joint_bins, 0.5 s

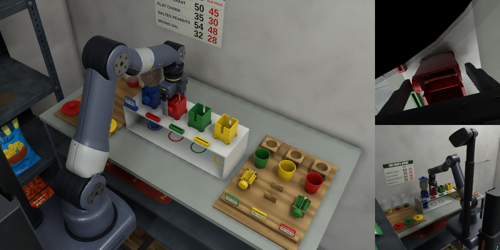R joints -5 35 76 0 69 -86, 545 38 181, -1 -1 -100, 100 1 -1, 100. Torso joints 541. Base. Camera -264 -594 1053, 59 42 -69, 58 -81 1

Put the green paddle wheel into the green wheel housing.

141 116 115 128 153 115 232 128 128 128 128
